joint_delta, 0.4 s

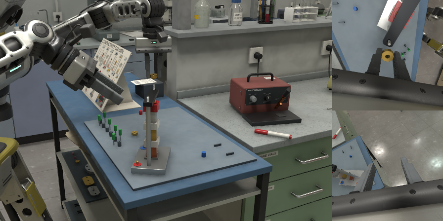R joints 122 73 -94 129 -105 70 51, 459 -243 343, 77 14 -62, 18 -98 0, 55. L joints 116 26 -100 75 -68 97 -30, 503 137 291, 0 0 -100, -98 -20 0, 24. Torso joints 433. Base. Camera 627 -1059 607, -6 94 -34, 100 7 0

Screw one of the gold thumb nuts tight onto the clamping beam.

R500500500500500499499500 L496494500497499496503492 B500500500
